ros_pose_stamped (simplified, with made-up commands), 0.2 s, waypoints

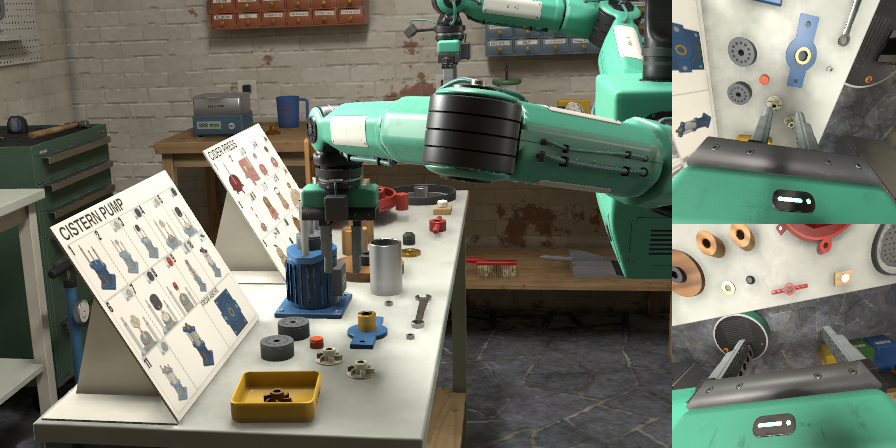R 431 -546 321, 0 0 -100, 0 -100 0, 110. L 547 230 141, 0 0 -100, -100 -1 0, 32. Base. Camera 294 1576 521, 19 -96 -23, -98 -18 -4
right_pose: {position: {x: 0.4313, y: -0.5457, z: 0.3215}, orientation: {x: -1.000, y: 0.000, z: 0.001, w: 0.001}}
right_gripper: {position: 0.1100}
left_pose: {position: {x: 0.5473, y: 0.2302, z: 0.1413}, orientation: {x: -0.709, y: 0.705, z: -0.001, w: 0.002}}
left_gripper: {position: 0.0321}
base: {forward: 0.0000, left: 0.0000, turn_left: 0.000}

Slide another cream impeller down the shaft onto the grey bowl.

right_pose: {position: {x: 0.4311, y: -0.5459, z: 0.3215}, orientation: {x: -1.000, y: 0.000, z: 0.001, w: 0.001}}
left_pose: {position: {x: 0.5324, y: 0.2680, z: 0.1057}, orientation: {x: -0.709, y: 0.705, z: 0.000, w: 0.002}}
